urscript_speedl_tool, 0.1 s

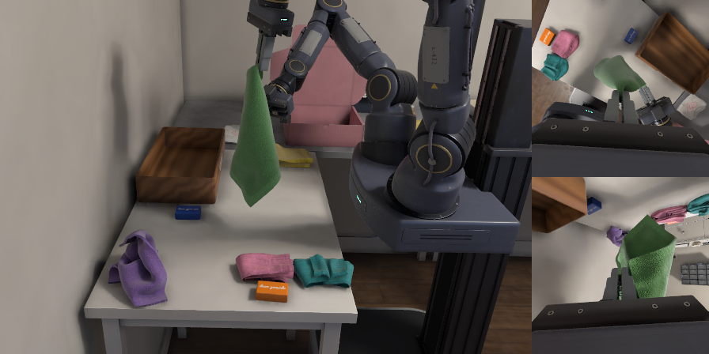R -22 395 1136, -47 39 -79, 86 2 -51, 4. L 0 221 1040, -13 99 7, -46 -12 88, 4. Base. Camera 1371, 1 42 91, 100 -3 0

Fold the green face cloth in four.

speedl(in_tool([-0.001, 0.000, -0.054, -0.19, 0.28, -0.11]), a=5) # right
rq_move(242) # right
speedl(in_tool([-0.009, -0.022, 0.016, -0.01, -0.02, 0.69]), a=5) # left
rq_move(255) # left
set_base([0.000, 0.000, 0.00])
